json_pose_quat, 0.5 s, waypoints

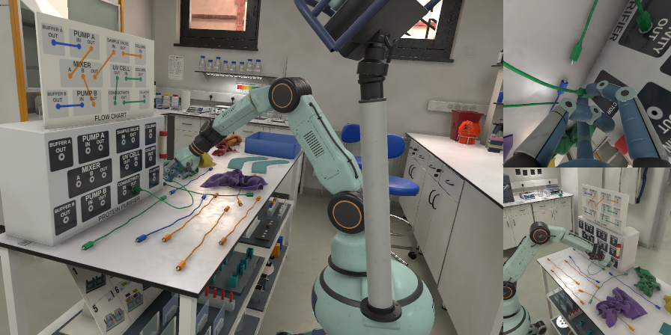R 636 -136 70, 62 12 -77, 78 -3 63, 18, tips 0 28 102, 12 0 141, -11 -2 141. Base. Camera 10 928 455, 27 -93 -25, -95 -29 8
{"arm": {"position": [0.636, -0.136, 0.070], "rotation": [0.191, 0.659, 0.672, 0.279], "gripper": 0.018, "thumb": [0.000, 0.028, 0.102], "index": [0.012, 0.000, 0.141], "middle": [-0.011, -0.002, 0.141]}, "base": [0.000, 0.000, 0.000]}

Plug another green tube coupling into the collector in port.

{"arm": {"position": [0.660, -0.134, 0.067], "rotation": [0.186, 0.650, 0.681, 0.282], "gripper": 0.016, "index": [-0.009, -0.003, 0.129], "middle": [0.009, -0.005, 0.128]}}
